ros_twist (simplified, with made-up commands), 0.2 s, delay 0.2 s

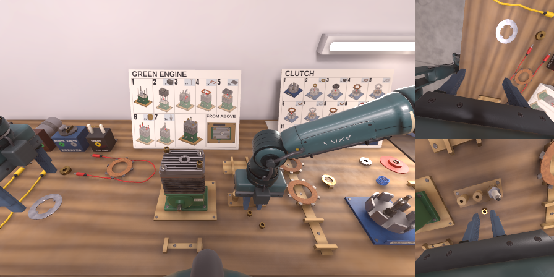R 382 -122 49, 1 0 -100, -3 -100 0, 24. L 346 361 185, 0 0 -100, 100 -1 0, 84. Base. Head 0 40. Camera 114 0 507, 77 0 -64, 0 -100 0

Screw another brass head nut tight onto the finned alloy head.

right_twist: {linear: {x: -0.002, y: 0.002, z: -0.020}, angular: {x: 0.00, y: 0.00, z: 0.00}}
right_gripper: {position: 0.024}
left_twist: {linear: {x: 0.000, y: 0.000, z: 0.000}, angular: {x: 0.00, y: 0.00, z: 0.00}}
left_gripper: {position: 0.084}
cmd_vel: {linear: {x: 0.000, y: 0.000}, angular: {z: 0.00}}
head: {pan: 0.00, tilt: 0.00}
